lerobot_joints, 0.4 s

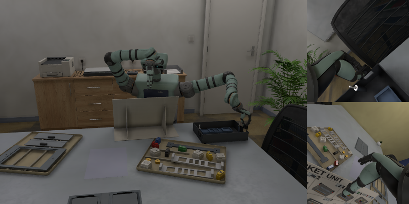R joints 158 50 -86 98 -112 108 -134, 486 4 349, 0 0 -100, 100 0 0, 81, tips 13 -10 103, 18 89 104, 3 90 105. L joints 77 117 -69 106 106 -108 155, 437 609 93, 6 5 -100, 26 -97 -3, 7, tips 12 -29 104, 17 -48 105, 3 -49 105. Torso joints 87. Base. Camera 2015 208 742, -94 -12 -31, -12 99 0
{"right_j1.pos": 157.9, "right_j2.pos": 50.0, "right_j3.pos": -86.4, "right_j4.pos": 98.1, "right_j5.pos": -112.5, "right_j6.pos": 108.1, "right_j7.pos": -133.6, "right_grip.pos": 100, "right_thumb_x.pos": 12.6, "right_thumb_y.pos": -10.4, "right_thumb_z.pos": 103.3, "right_index_x.pos": 17.8, "right_index_y.pos": 89.0, "right_index_z.pos": 104.3, "right_middle_x.pos": 3.4, "right_middle_y.pos": 89.6, "right_middle_z.pos": 105.3, "left_j1.pos": 76.6, "left_j2.pos": 116.8, "left_j3.pos": -68.6, "left_j4.pos": 105.9, "left_j5.pos": 106.3, "left_j6.pos": -107.9, "left_j7.pos": 155.5, "left_grip.pos": 9, "left_thumb_x.pos": 12.1, "left_thumb_y.pos": -29.0, "left_thumb_z.pos": 104.0, "left_index_x.pos": 16.7, "left_index_y.pos": -48.4, "left_index_z.pos": 105.1, "left_middle_x.pos": 3.4, "left_middle_y.pos": -48.6, "left_middle_z.pos": 105.1, "t1.pos": 87.4, "forward.pos": 0.0, "left.pos": 0.0, "turn_left.pos": 0.0}

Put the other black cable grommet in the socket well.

{"right_j1.pos": 157.9, "right_j2.pos": 50.0, "right_j3.pos": -86.4, "right_j4.pos": 98.1, "right_j5.pos": -112.5, "right_j6.pos": 108.1, "right_j7.pos": -133.6, "right_grip.pos": 100, "right_thumb_x.pos": 12.6, "right_thumb_y.pos": -10.3, "right_thumb_z.pos": 103.3, "right_index_x.pos": 17.8, "right_index_y.pos": 89.0, "right_index_z.pos": 104.3, "right_middle_x.pos": 3.4, "right_middle_y.pos": 89.6, "right_middle_z.pos": 105.3, "left_j1.pos": 76.0, "left_j2.pos": 117.3, "left_j3.pos": -69.3, "left_j4.pos": 107.1, "left_j5.pos": 104.0, "left_j6.pos": -105.2, "left_j7.pos": 156.0, "left_grip.pos": 0, "left_thumb_x.pos": 13.0, "left_thumb_y.pos": -44.4, "left_thumb_z.pos": 98.6, "left_index_x.pos": 16.8, "left_index_y.pos": -38.2, "left_index_z.pos": 101.1, "left_middle_x.pos": 3.7, "left_middle_y.pos": -43.5, "left_middle_z.pos": 102.8, "t1.pos": 87.4, "forward.pos": 0.0, "left.pos": -0.1, "turn_left.pos": 0.0}
